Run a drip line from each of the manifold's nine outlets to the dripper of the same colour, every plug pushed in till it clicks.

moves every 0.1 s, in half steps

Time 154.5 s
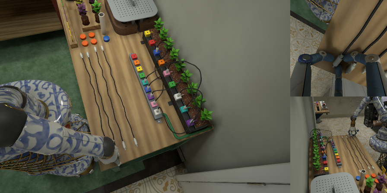C565 R480730277500600500593500537026t500479633i518511633m481511633e433603277

R494500515
R495500524
R492502521
R495506514
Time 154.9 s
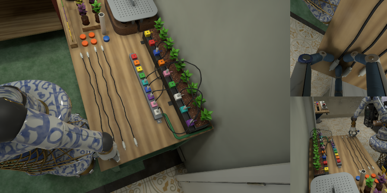C565 R479730281500600500593500537026t500479633i518511633m481511633e433601280

R499510504
R500508500
hold
Ri501500500
hold
Rt500502500i498499500m502499500
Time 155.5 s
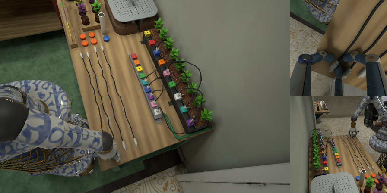C565 R479731282500600500593500537026t500479632i518510632m482511632e434602280

Rt500505500i496498500m504498500
hold
Ri496498501m504498501
Rt500503501i496498501m504498501
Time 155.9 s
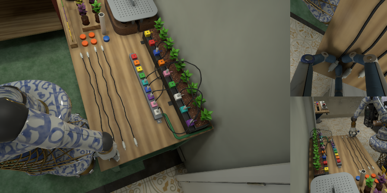C565 R479731282500600500593500537017t500484632i514509632m485509632e434602280

Rt500499500i496498500m499500500
Rt500498500i496497500
Ri496497500
Ri496497500
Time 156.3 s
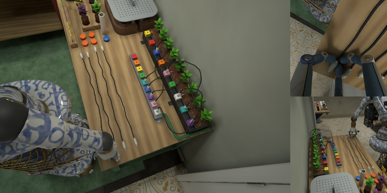C565 R479731282500600500593500537014t500483632i510506632m485509632e434602280

Ri496498501
Ri496498501
Ri496498501
Ri496498500
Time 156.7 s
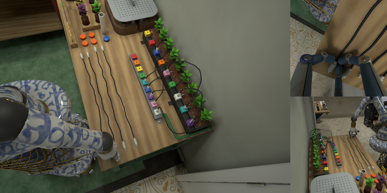C565 R479731282500600500593500537012t500483632i505503632m484509632e434602280

Ri496497500
Ri496497500
Rt500504499i496497497m505498498
Rt500512493i487492487m515492490
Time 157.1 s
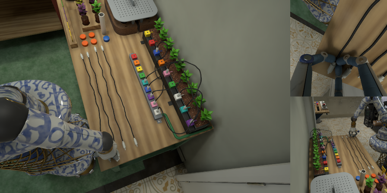C565 R479731282500600500593500537008t500483632i502501632m485509632e434602280

Rt500519487i480488476m523487480
Rt500520485i477486473m521487480
R500494500t500516489i480488479m516490486
R500482500t500512492i484490485m512493490
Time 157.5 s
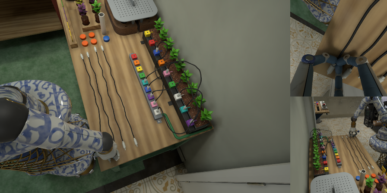C565 R479730282500600500593500537001t500487631i502501631m491505630e433601280

R500466500t500509495i488492490m508495494
R500448500501500498500i487492490
R500428500506508495500
R498412499512516494500t500511494i486491488m510494492
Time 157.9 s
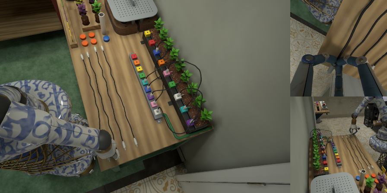C565 R479719282502600501594498534002t500486632i502502632m491506630e425595282

R500396497519520491500t500513491i483490484m512492489
R500384497523524489500t500515490i481488481m515491487
R502378501523524489500t500517488i479487478m517489484
R506380512523524492500t500519486i477486474m519488481e440470550
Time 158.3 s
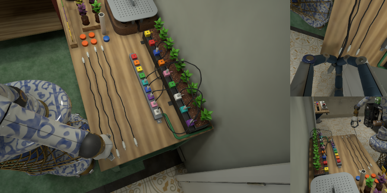C565 R479694282510598514598487517001t500487632i502502632m491506631e408586290

R517396537525524493500t500520484i475485471m521487478
R528416566524526495500
R541446593524526495500
R546474609524524495500i475484471
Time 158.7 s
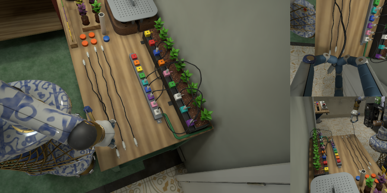C565 R484675296518594528598482496000t500488632i502502632m492505631e403582300

R548488613521524495500t500520484
R547492614521524495500
R549494616521522495500m521487477
R549494616521524495500
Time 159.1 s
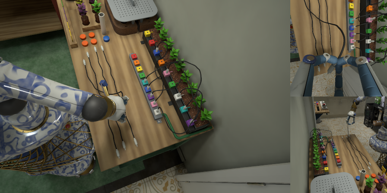C565 R493672318526590536596481479000t500488632i502502632m492506631e405582303

R549494616521524495500
R549494618519524494500e526506495
R549494618519524494500
R548494617519524494500
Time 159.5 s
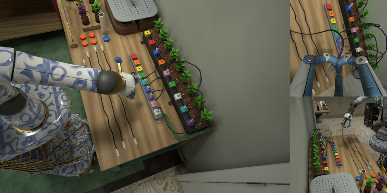C565 R505670346536583543589483458000t500488632i502502632m492506631e411584303

R549494618519524491500
R549496618520524490500
R549502618520524490500
R546516613518522489500
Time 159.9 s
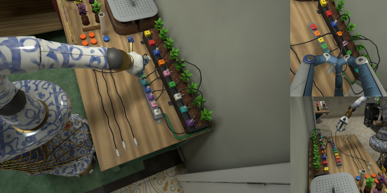C565 R514669368546576546581486443000t500488632i502502632m492506631e421586309

R539550596521522485500
R531586573522524484500
R522614541522524484500
R510624517523522482500
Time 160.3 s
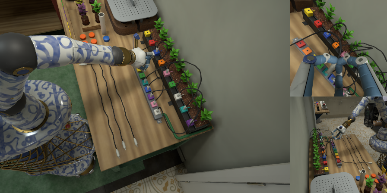C565 R523684387562562547567489426000t500488632i502502632m492506631e437594316

R504608505525520479500e596578481
R500584503527520477500
R496560505524516481500
R496540502519512484500
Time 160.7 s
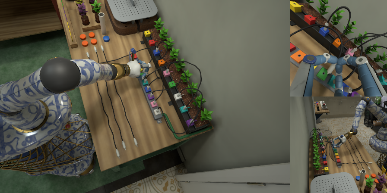C565 R524702388577544547555494416000t500488632i502502632m492506631e456611314

R500522500511506488500t500517488i477486477m518489482
R500510500504502495500t500513491i481488483m514491487
Rt500510494i486490488m509494492
hold
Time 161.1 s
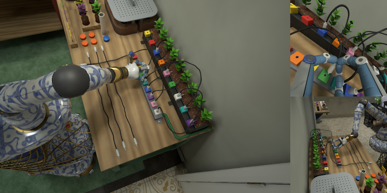C565 R524705388580537547552496415001t500488633i502502633m492506632e460616313

Rm510493491
hold
hold
R498506499503502502500
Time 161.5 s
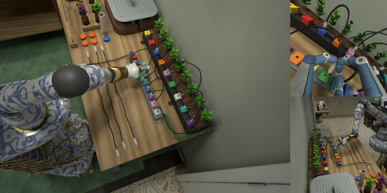C565 R524705388580538547552496414001t500487633i502503633m492506632e460616313

R496510499505502504500
R496510499506502502500
R496510499506502502500
R498512499
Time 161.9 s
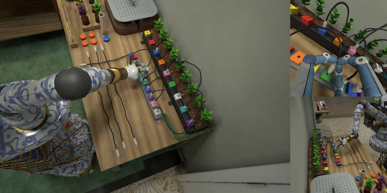C565 R523707388580537547550501414001t500487633i502503633m492506632e461618313

R500512500
R500510500
R497510500
R492506497
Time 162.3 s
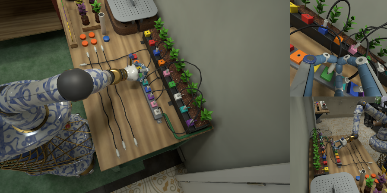C565 R523708388580537547550501414001t500487633i502503633m492506632e462620313

R489502494
R487502490t500512492i484489486m511492490
R486504492t500514490i482488482m514491487
R486504492t500516488i480487479m516490484
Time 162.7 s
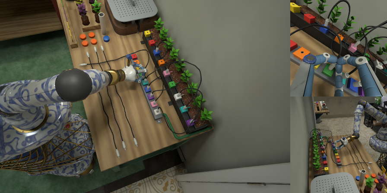C565 R520708386580537547550501414001t500488633i502502633m492506632e461619312

R488506493t500518486i478486475m518488481
R492506494t500519484i476485472m520487478
Rt500521483i474484469m522486476
hold
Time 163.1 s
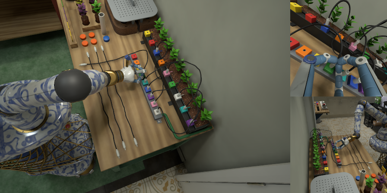C565 R518708386580537547550501414000t500488633i502502633m492505632e461618311

hold
hold
R500512500
R500518500
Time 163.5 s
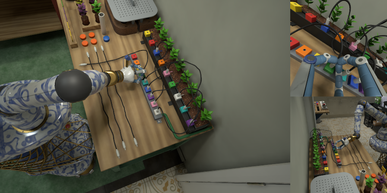C565 R518709386580537547550501414000t500489633i502502633m492505632e461619311

R503522500
R503524500
R502526501
R500522500
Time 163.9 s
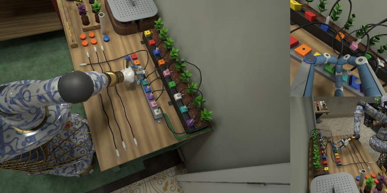C565 R519710386580536547550501414000t500489633i502502633m492506632e463621312

R500524500i475484471
R500522500t500518486i477485475m519488480
R500514500t500516488i479487479m516489484
R500506500t500513490i482488483m513491487
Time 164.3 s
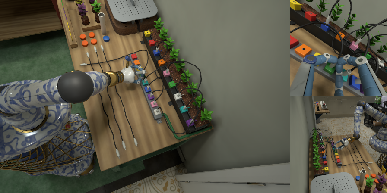C565 R519710386580537547550501414000t500488633i502502633m492506632e462621312

R500504500t500512492i484490486m511492490
Ri484489485m512492489
R498506499t500513491i483489484m513492488
Rt500514490i483488483m514491487
hold
R501506498t500509493i490493489m509494491
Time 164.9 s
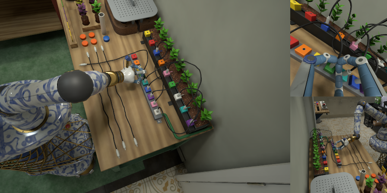C565 R519710386580537547550501414001t500488633i502502633m492506632e462620312

R502504497t500499497i505501496m498500497
R498500496t500492500i515507499m491504500
R494494495t500491500i518508500m491505501
R486484489t500492500i515508502
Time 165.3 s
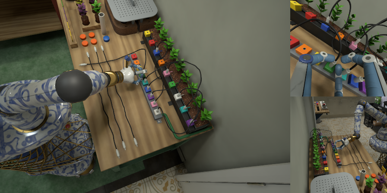C565 R518709385580537547550501414021t500480633i515509632m484509632e461619311

R476478485t500497500i506503501
R461470479
R445464477499502502500t500501500
R425458487496512502500
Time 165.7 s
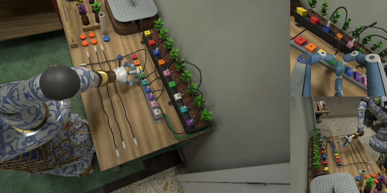C565 R510702380580538546550501413027t500478633i519511632m482511632e455611309

R411456506495522504500
R412468542494528505500
R419484572494532505500e473482604
R420496585494530508500e487504605
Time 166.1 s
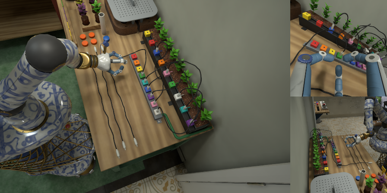C565 R492695388586542529533499406026t500479632i518510632m482511632e446602325

R414504583496526512500
R404508569498520516500
R398512551500514520500
R393512533501510528500e480496530
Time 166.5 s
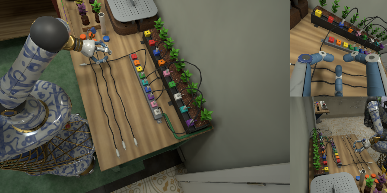C565 R471696402584552516518500402026t500479632i518510632m482511632e443604343

R390514521500508537500e484490508
R392518515496504546500e490490493
R396526513492502554500e507500483
R410550511490498564500e538524479
